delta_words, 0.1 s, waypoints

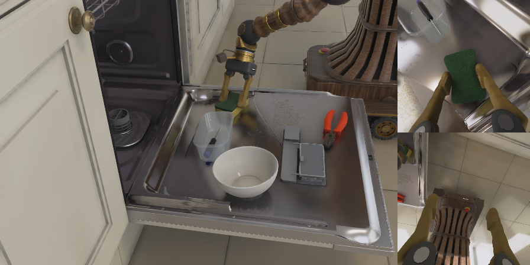R 209 360 1450, 0 100 0, 20 0 98, 100. L 69 669 1106, -28 84 -46, -77 9 63, 50. Camera 687, -3 58 82, 100 5 0

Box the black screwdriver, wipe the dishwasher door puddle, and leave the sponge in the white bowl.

R right 0 tipaway 0 L right 50 tipnear 1 ccw 11 close 1
